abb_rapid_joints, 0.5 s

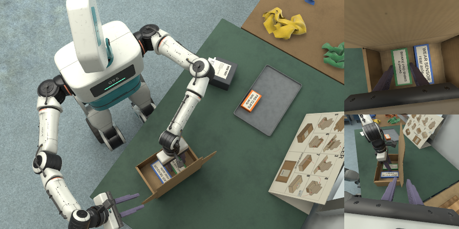R joints 97 29 -60 43 111 -98 -58, 617 -170 1027, 9 69 -72, 99 -15 -2, 34. L joints 108 15 -110 83 98 -73 68, 546 53 822, 21 1 -98, 3 -100 0, 57. Torso joints 216. Base. Camera 793 -111 2346, -28 17 -94, 54 84 -1
T_ROB_R: MoveAbsJ [97.0,29.5,-60.5,43.3,110.9,-97.8,-57.5], vmax, fine, tool0;
T_ROB_R: g_MoveTo 34.3;
T_ROB_L: MoveAbsJ [108.5,15.3,-110.0,83.4,98.4,-73.1,67.6], vmax, fine, tool0;
T_ROB_L: g_MoveTo 57.1;
Set_torso [216.3];
Set_base [0.0,0.0,0.0];

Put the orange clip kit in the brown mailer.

T_ROB_R: MoveAbsJ [96.9,29.7,-60.4,43.8,111.0,-97.8,-57.4], vmax, fine, tool0;
T_ROB_L: MoveAbsJ [110.6,15.7,-108.0,83.2,100.1,-76.0,66.7], vmax, fine, tool0;
T_ROB_L: g_MoveTo 72.1;
